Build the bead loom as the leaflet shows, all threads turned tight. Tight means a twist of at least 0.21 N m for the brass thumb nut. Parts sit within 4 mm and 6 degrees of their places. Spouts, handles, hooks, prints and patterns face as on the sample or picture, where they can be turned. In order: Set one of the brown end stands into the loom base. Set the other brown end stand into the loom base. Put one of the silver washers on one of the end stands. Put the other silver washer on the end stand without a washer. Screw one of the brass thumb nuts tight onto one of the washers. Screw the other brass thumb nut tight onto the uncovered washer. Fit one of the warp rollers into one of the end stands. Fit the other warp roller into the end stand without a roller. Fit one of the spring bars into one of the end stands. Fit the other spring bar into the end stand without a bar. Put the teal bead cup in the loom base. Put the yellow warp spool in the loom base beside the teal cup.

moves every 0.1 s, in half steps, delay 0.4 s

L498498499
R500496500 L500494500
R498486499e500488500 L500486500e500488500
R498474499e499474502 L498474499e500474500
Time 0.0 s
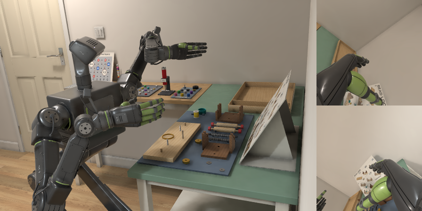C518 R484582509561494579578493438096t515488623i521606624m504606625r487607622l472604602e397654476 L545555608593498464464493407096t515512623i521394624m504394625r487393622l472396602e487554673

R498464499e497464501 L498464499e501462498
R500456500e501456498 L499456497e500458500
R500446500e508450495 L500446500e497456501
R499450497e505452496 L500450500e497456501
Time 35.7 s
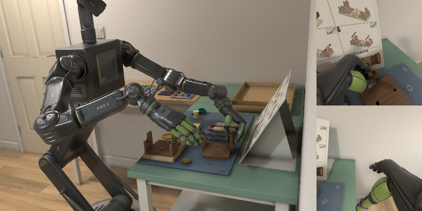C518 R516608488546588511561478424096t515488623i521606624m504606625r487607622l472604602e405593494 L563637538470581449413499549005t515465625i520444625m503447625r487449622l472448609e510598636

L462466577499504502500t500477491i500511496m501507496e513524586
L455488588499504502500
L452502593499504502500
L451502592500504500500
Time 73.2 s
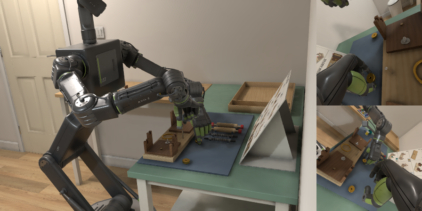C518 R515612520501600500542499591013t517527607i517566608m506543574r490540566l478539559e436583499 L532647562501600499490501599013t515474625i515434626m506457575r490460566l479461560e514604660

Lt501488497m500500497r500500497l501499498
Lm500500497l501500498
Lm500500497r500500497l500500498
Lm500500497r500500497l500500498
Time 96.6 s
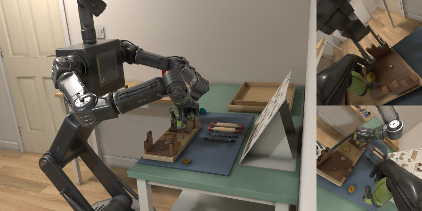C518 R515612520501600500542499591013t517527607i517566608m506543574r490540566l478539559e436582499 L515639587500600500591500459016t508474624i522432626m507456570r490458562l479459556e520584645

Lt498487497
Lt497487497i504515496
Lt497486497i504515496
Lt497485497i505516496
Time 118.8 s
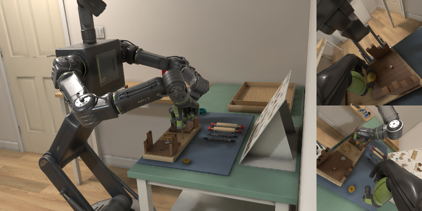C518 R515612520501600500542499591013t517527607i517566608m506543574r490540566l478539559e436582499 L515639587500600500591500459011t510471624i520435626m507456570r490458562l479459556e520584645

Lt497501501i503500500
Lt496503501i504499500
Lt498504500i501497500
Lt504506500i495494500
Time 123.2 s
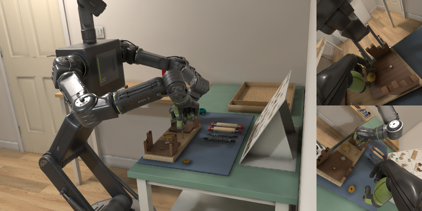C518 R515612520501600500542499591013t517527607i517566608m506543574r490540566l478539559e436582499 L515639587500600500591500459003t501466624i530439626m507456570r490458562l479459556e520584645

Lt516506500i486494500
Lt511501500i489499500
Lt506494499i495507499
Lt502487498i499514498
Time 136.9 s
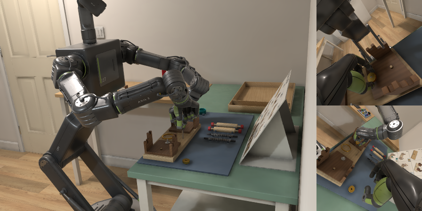C518 R515612520501600500542499591013t517527607i517566608m506543574r490540566l478539559e436582499 L515639587500600500592500460009t509470625i526436626m507456570r490458562l479459556e520584645

Lt511503500i489498500
Lt499500500i501500500m500500501
Lt501501500i497500500m499501504r500502503l500501502
Lt501501500m499501504r500502504l500502503
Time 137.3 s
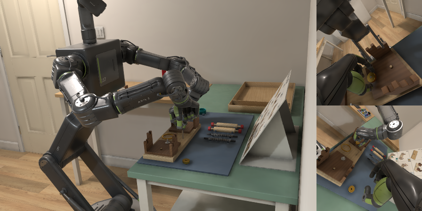C518 R515612520501600500542499591013t517527607i517566608m506543574r490540566l478539559e436582499 L515639587500600500591500459014t505473624i526432626m507456570r490458562l479459556e520584645

Lt504501500i497499500
Rt501498503i499504506 Li499500499l500500501
Rt501489513i498516515 Ll500500501
Rt500475517i496531516 Li499500500
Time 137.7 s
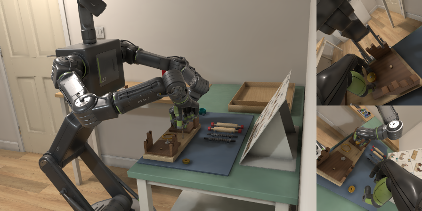C518 R515612520501600500542499591013t517527607i517566608m506543574r490540566l478539559e436582499 L515639587500600500591500459017t511476624i519431626m507456571r490458562l479459556e520584645

Rt497467513i499533509
Rt499475505
Rt499484499
Rt499493498i501502499
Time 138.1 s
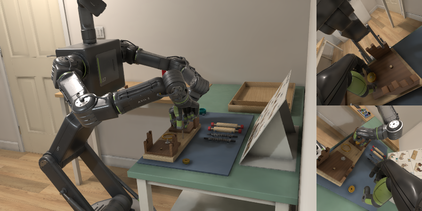C518 R515612520501600500542499591018t518524611i516572615m506543574r490540566l478539559e436582499 L515639587500600500591500459018t515477624i516430625m506457574r490460566l478461559e520584645

hold
hold
hold
hold
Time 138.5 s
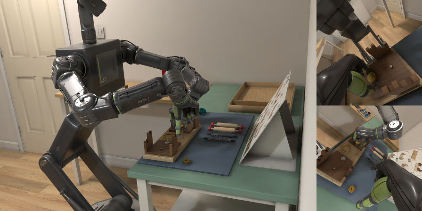C518 R515612520501600500542499591067t517492624i515605624m506543574r490540566l478539559e436582499 L515639587500600500591500459019t515477624i515429626m506457574r490460566l478461560e520584645

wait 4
Rt500502501i500499500 L498496503
R499500502t500518501i500489500 L500478504e506478501
R499502502500498500500t500517501 L501460506e510468504
R498506503 L504460505500492500500
R500508504500498500500t500511500i500491499 L503472507500484500500
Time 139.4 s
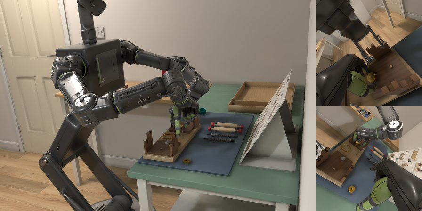C518 R515612520501600500542499591069t515488623i515601625m506543574r490540566l478539559e436582499 L515639587500600500591500459019t515477624i515429626m506457574r490460566l478461560e520584645

R500508504t500515500i500487500 L503480507500474500500
R500508504500498500500i500487500 L503482507500466500500
R499510502499496497500t500501500i500498500 L503482507500464500500
R499510502t500504500i500495500m500500498r500500499l501500499 L505482508498464499500
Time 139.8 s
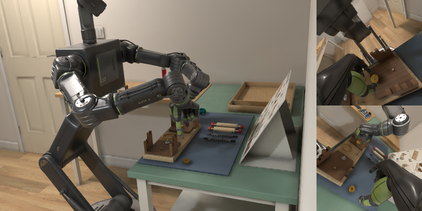C518 R515613520501600501541499591047t515505624i515590625m506543574r490540566l478539559e437583499 L515632587500600500593500463019t515477624i515429626m506457574r490460566l478461560e521580646

R499512502500498500500t500501500m500500501r500500501l501500500 L505484508498464499500
R498514503500496500500m500500501 L504484509500464500500
R500516504500496500500t500501500m500500501r500500501 L504484509499466502500e506494532
R501516503500496500500t500506499i500494499m500500498r500500498l500500499 L506484509499466502500
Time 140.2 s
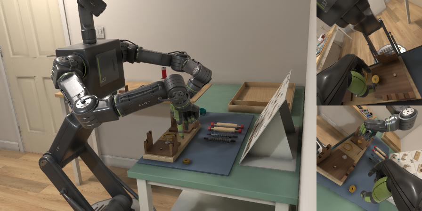C518 R516616520502600501539499592030t515516624i515579625m506543574r490540566l478539559e437584500 L516628588500600500599500487019t515477624i515429626m506457574r490460566l478461560e523579652

R499518502500496500500t500502500i500498500m500500499r500500499l500499500 L506484509500464500500
R498520503500496500500t500506499i500494499m500500498r500500498l500500499 L506486509500464500500
R500520504498496499500t500498501i500503501m500500501r500500501l500500501 L506486509500464500500
R501520503498494499500 L506486509500464500500
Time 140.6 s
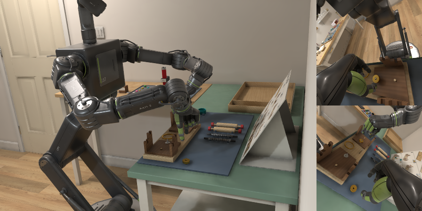C518 R516620520501600501537499593025t515518624i516574625m506543574r490540566l479539559e437586500 L518625589500600500599500513019t515477624i515429626m506457574r490460566l478461560e524579660

R499520502500494500500 L505484510498464499500
R499520502500496500500t500499500 L508484510498464499500
R498518503500496500500 L508486510500464500500e499490537
R498518503500496500500e505500503 L506486509500466500500e498488534
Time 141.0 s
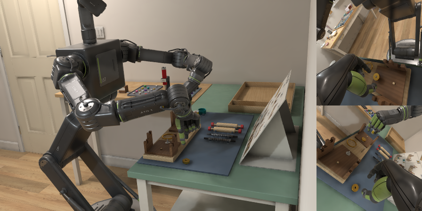C518 R516624520502600500534499594020t515522624i516572625m506543573r490540565l479539559e437587501 L519623591500600500592500540019t515477624i515429626m506457574r490460566l478461560e525579668

R499520502500496500500 L506486509500466500500e496490537
R500518500500496500500 L508486510500464500500
R499516502500496500500 L508488510500464500500
R498514503498496499500 L508486510498464499500
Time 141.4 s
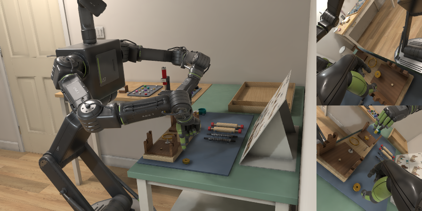C518 R516629520501600501530499595024t515520625i516574626m506543574r490540566l479539559e438589502 L521620593500600500577500563019t515477624i515429626m506457574r490460566l478461560e524577676

R498514503499496497500 L508486510498464499500
R499512502501496498500 L508486510500464500500
R500510500 L506486509500464500500
R497510501 L506488509500464500500
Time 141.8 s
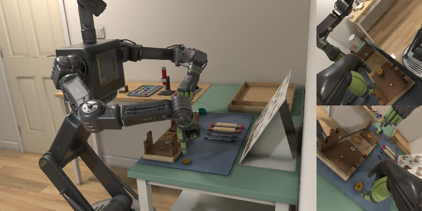C518 R516633520501600501527499596024t515520625i516574626m506543574r490540566l479539559e439590503 L523617594500600500558500582019t515477624i515429626m506457574r490460566l478461560e523575684

R497508501 L508488510500466500500
R497506501 L508486510500466500500
R499506502 L505488508500470500500
R499504502 L503492507500476500500
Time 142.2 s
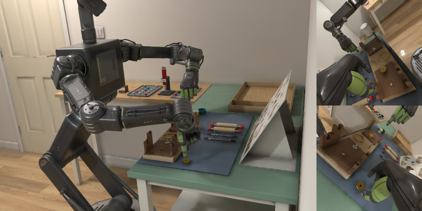C518 R517637520502600501525499597024t515520625i516574626m506543574r490540566l479539559e440591504 L525614596501600500534500594019t515477624i515429626m506457574r490460566l478461560e522574691

L502494504500486500500e500488504
hold
R497498501
hold
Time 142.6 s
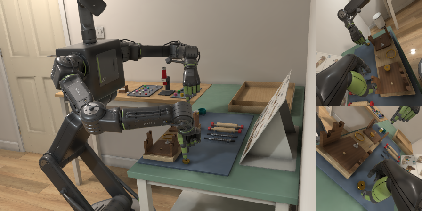C518 R517638520502600501525499597024t515520625i516574626m506543574r490540566l479539559e439592505 L527612598500600500510500599019t515477624i515429626m506457574r490460566l478461560e520572696

hold
hold
L497498501
hold
R498498499
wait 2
L497498501
R496504502
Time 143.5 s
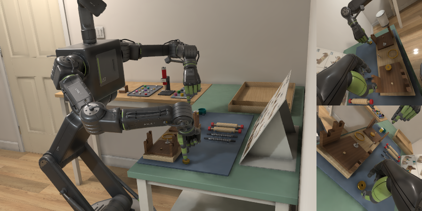C518 R517639520502600501525499597024t515520625i516574626m506543574r490540566l479539559e439592505 L528612598500600500506500600019t515477624i515429626m506457574r490460566l478461560e520570697

R492516502499500502500
R491526499
R496530500
R497522501
R499510502
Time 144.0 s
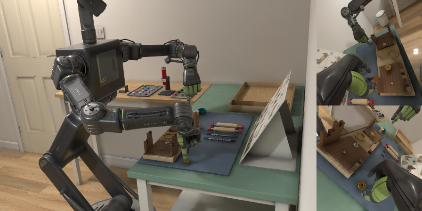C518 R517639520502600501525499597024t515520625i516574626m506543574r490540566l479539559e439592505 L528612598500600500506500600019t515477624i515429626m506457574r490460566l478461560e520570697

hold
hold
R497496501
Rt500506500i499494500
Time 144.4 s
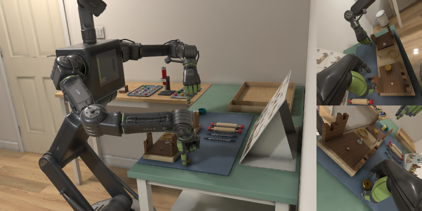C518 R516645520501600500525499597024t515520625i516574626m506543574r490540566l479539559e439595506 L527612598500600500506500600019t515477624i515429626m506457574r490460566l478461560e520570697

hold
Ri500493500
Rt500505500i500493500
Rt500505500i501493500
Rt500500499
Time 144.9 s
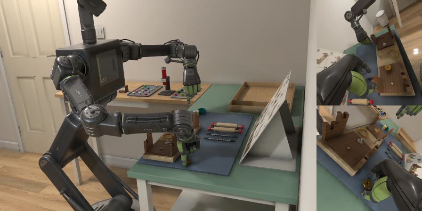C518 R516646520501600500525499597020t515522625i515572626m506543574r490540566l479539559e439595506 L527612598500600500506500600019t515477624i515429626m506457574r490460566l478461560e520570697

Rt500504499i500494498r500500499
Rt501509498i501490497m500500497r500500497l500500498
Rt501514497i501489496l501500497
Rm500500497r500500497
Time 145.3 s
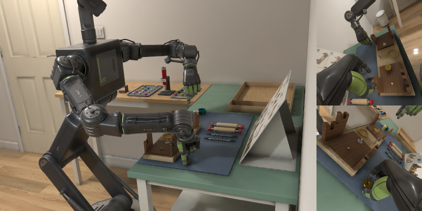C518 R516645520501600500525499597013t515526625i515566626m506543574r490540566l479539559e439595506 L528612598500600500506500600019t515477624i515429626m506457574r490460566l478461560e520570697

Rt501514497i502488497m500500497r500500497l501501497
Rm500500497r500500497
Rm500500497r500500497l500500498
Rt501512497i502487496m500500497r500500497l500500498
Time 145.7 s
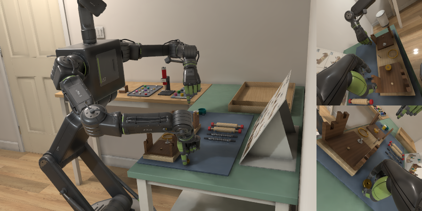C518 R516646520501600500525499597012t515526624i515564626m506543571r490540564l479539557e439595506 L528612598500600500506500600019t515477624i515429626m506457574r490460566l478461560e520570697

hold
R497488501m500500497r500501497l500501498
R497470501
R497448501m500500497l500501498
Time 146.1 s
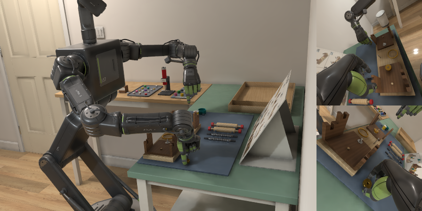C518 R516645520501600500525499597012t515527625i515565626m506544568r490540560l479540555e439595506 L527612598500600500506500600019t515477624i515429626m506457574r490460566l478461560e520570697

R497430501500498500500
R496418502500490500500m500501498r499501499l500501499
R494412510500482500500e519458493
R484420530500474500500
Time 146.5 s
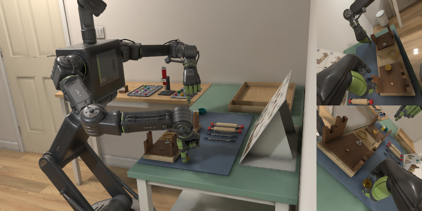C518 R515641520501600500525499597012t516527625i515564626m507544565r490541557l479541552e439594505 L528612598500600500506500600019t515477624i515429626m506457574r490460566l478461560e520570697

R470440557500472500500r500502499
R460462581500472500500
R455478588500472500500 L497498501
R455494588500472500500
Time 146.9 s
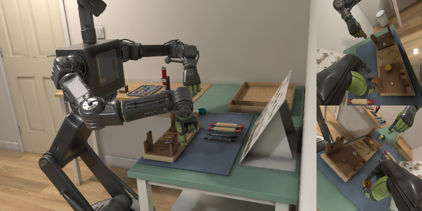C518 R515624522502600500516499599012t516527625i515564626m507545563r490541556l478542551e440587503 L528612598500600500506500600019t515477624i515429626m506457574r490460566l478461560e520570697

R458512587502472501500
R465534572502474501500
R477554549502476501500
R487560525500482500500
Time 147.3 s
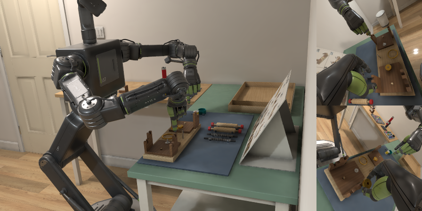C518 R506617538502600500494500600012t516527625i515564626m507545563r490543556l478542551e440586502 L527612598500600500506500600019t515477624i515429626m506457574r490460566l478461560e520570697

R495554509
R497536501
R497514501
hold
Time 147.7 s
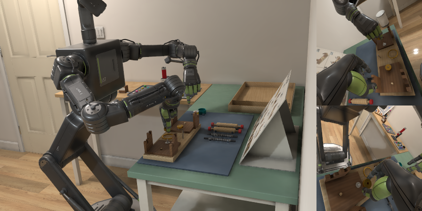C518 R500626552502600500475500597012t516527625i515564626m507545563r490543556l478542551e441592505 L528612598500600500506500600019t515477624i515429626m506457574r490460566l478461560e520570697

hold
hold
hold
R497498501
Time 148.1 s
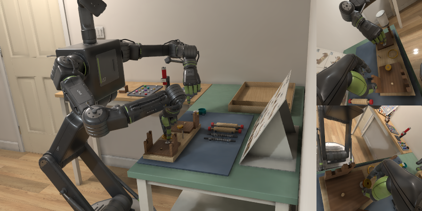C518 R500633552502600500474500597012t516527625i515564626m507545563r490543556l478542551e440596507 L527612598500600500506500600019t515477624i515429626m506457574r490460566l478461560e520570696

R496500502502500501500
R496502502e501496498
R499506502
R500506500
R497508501
R497508501
R497508501
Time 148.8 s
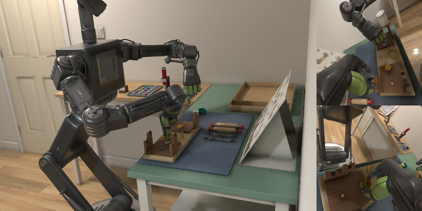C518 R500633553501600501474499596012t516527625i515564626m507545563r490543556l478542551e440595506 L528612598500600500506500600019t515477624i515429626m506457574r490460566l478461560e520570697

R497506501
R497506501
hold
hold
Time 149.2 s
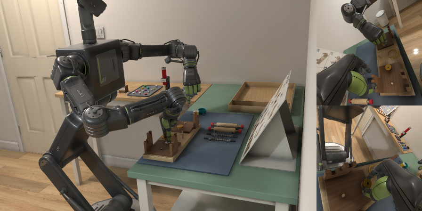C518 R500635553501600501474499597012t516527625i515564626m507545563r490543556l478542551e440596507 L528612598500600500506500600019t515477624i515429626m506457574r490460566l478461560e520570697

R499500502500538500500
R499500502500578500500
R497500501500592500500
R497500501500594500500
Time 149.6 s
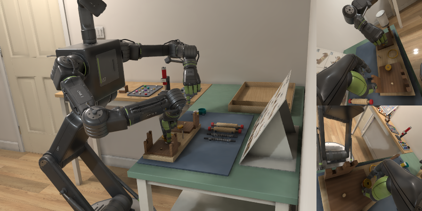C518 R500637553501600501474499597012t516527625i515564626m507545563r490543556l478542551e440596507 L527612598500600500506500600019t515477624i515429626m506457574r490460566l478461560e520570697

R498500499501596498500
R500500500501594498500
R497500501500594500500
R497500501500588500500
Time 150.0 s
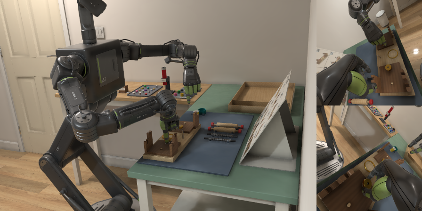C518 R500637553501600500518500598012t515527625i515564626m507545563r490543556l478542551e429598503 L527612598500600500506500600019t515477624i515429626m506457574r490460566l478461560e520570697

R500498500501556498500
hold
Rt502511497i501490497
R497500501500500500500
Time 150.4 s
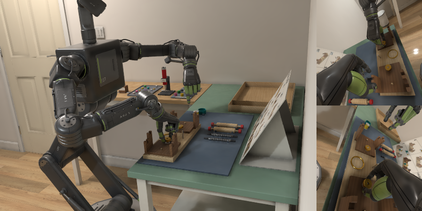C518 R500637553501600500577499563012t514527624i515564626m507545563r490543556l478542551e417599499 L527612598500600500506500600019t515477624i515429626m506457574r490460566l478461560e520570696

hold
Ri502489497m500500501
Rt500500499i501500500m500500502r500499501l500500501
Rt500495500i501505500m500500503r500499502l500499502
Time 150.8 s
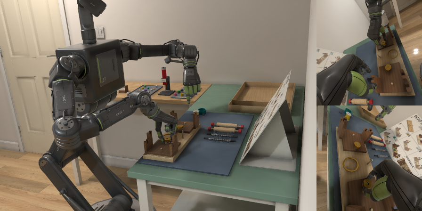C518 R500637553502600501590498543013t514527624i515564626m507545563r490543556l478542551e416601500 L527612598500600500506500600019t515477624i515429626m506457574r490460566l478461560e520570696

Rt496496500i504504500r500499503
Rt490499501i510500500m500500502l501499502
Rt485505500i514495500m500500502r500500502l501500502
Rt486508500i513492500
Rt493509500i506492500m500500502r500500501
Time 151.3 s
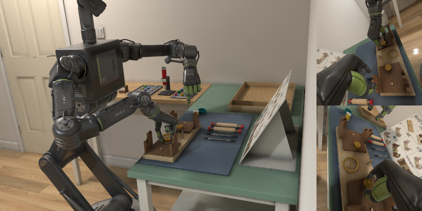C518 R500637553502600501590498543016t514524624i516567626m507545565r490542557l478541552e415601500 L527612598500600500506500600019t515477624i515429626m506457574r490460566l478461560e520570696

Rt503511500i498490498r500500501l500500501
Rt509513499i492487496
Rt512508500i493490497r500500501
Rm500500501
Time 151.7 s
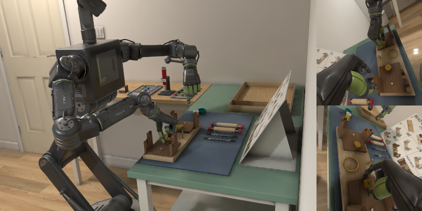C518 R500637553502600501590498543010t498528624i532562626m507545567r490542560l479541554e415601500 L527612598500600500506500600019t515477624i515429626m506457574r490460566l478461560e520570696

Rt511507499i495492497
Rt511508498i494492496l500500501
Rt512509497i493492496
Rt513509497i493492496
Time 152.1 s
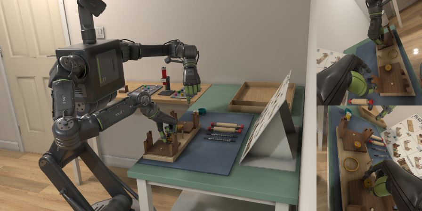C518 R500637553502600501590498543003t501533625i528558625m507545568r490542561l478541555e415601500 L527612598500600500506500600019t515477624i515429626m506457574r490460566l478461560e520570696

Rt512511497i493491496
Rt511512496i494489496r500500501l501500500
Rt509513496
Rt504500499i497501500
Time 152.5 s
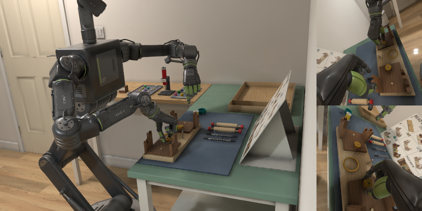C518 R500637553502600501590498543009t506529625i524561626m507545569r490542561l478541556e415601500 L528612598500600500506500600019t515477624i515429626m506457574r490460566l478461560e520570696

Rt502497500i499503500
Rt500495500i499505500
Rt498496500i501503500
Rt491499500i507501500
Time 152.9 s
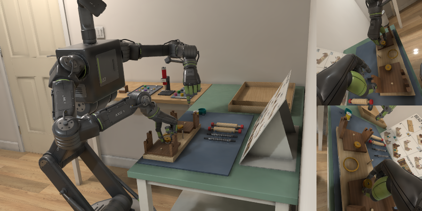C518 R500637553502600501590498543012t515527625i516564626m507545569r490542562l479541556e415601500 L528612598500600500506500600019t515477624i515429626m506457574r490460566l478461560e520570696

Rt485504500i513496500
Rt483508500i515493500
Rt489509500i510492500
Rt499510500i502490499
